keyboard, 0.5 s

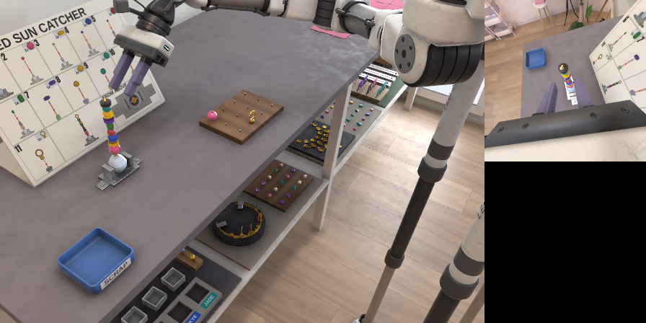R -231 493 803, -43 67 -61, -81 1 58, 32. Camera 696, 2 65 76, 100 -3 0

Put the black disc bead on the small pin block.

> a6 s8
